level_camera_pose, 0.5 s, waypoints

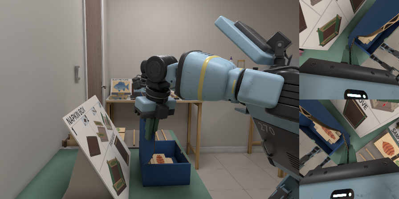R -18 205 905, -11 96 -24, -91 0 42, 2. L 4 205 629, -14 97 22, 85 1 53, 2. Base. Camera 387, 0 15 99, 100 -1 0
R495551476489596476409500542002 L501551407486597522585501553002 B500500500

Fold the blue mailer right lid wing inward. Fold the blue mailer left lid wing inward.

R499551474481597482433500574000 L504551410479597515558500581000
